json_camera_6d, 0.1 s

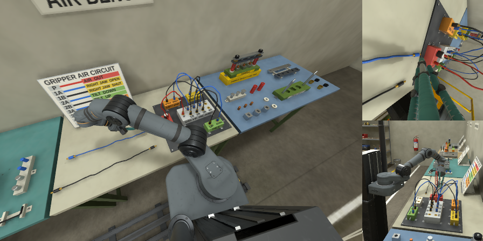R -222 27 752, 66 14 74, -2 -98 20, 25. Base. Head -13 55. Camera 716, 0 -57 -82
{"arm": {"position": [-0.222, 0.027, 0.752], "rotation": [-0.754, 0.146, 0.641, -0.021, -0.980, 0.199], "gripper": 0.025}, "base": [0.000, 0.000, 0.000], "head": [-0.221, 0.961]}

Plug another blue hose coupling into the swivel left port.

{"arm": {"position": [-0.223, 0.044, 0.777], "rotation": [-0.742, 0.204, 0.639, -0.075, -0.972, 0.224], "gripper": 0.024}, "base": [0.000, 0.000, 0.000], "head": [-0.221, 0.961]}
